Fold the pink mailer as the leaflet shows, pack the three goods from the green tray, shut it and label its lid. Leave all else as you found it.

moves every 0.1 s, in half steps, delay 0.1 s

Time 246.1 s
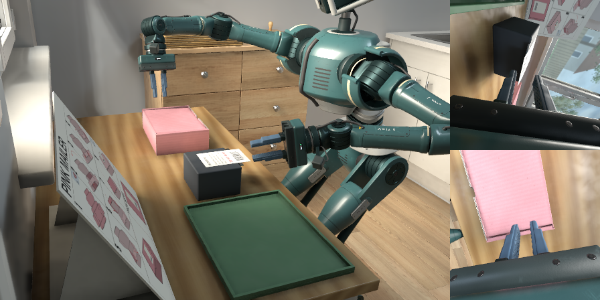C524 R451602578511595471406500466019e496556651 L518608491402518491482402495030e642583474

L469506500495502512500
L467504498495502512500
L476502499498500510500
L487502500499500506500
hold
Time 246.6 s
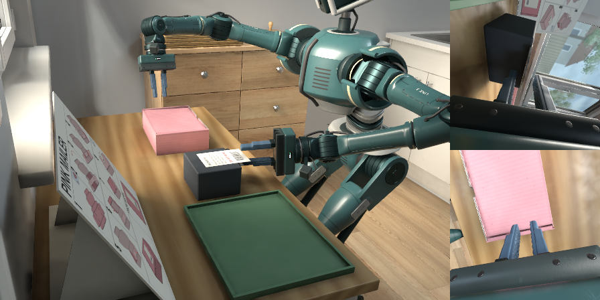C524 R451602578510595471406500466019e496555651 L512610491401507492493400499030e629574468

hold
hold
L500498500500500500470
hold
hold
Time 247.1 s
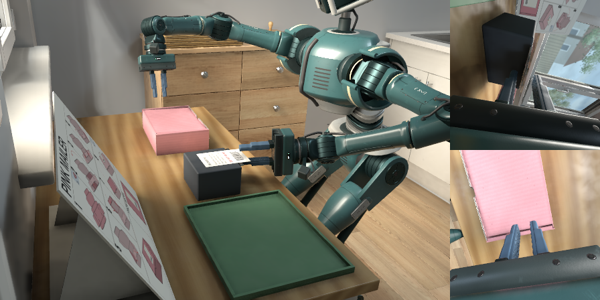C524 R451602578510595471406500466019e496555651 L511610490401507492493400499013e629574468

hold
hold
hold
L501488502
L501462502
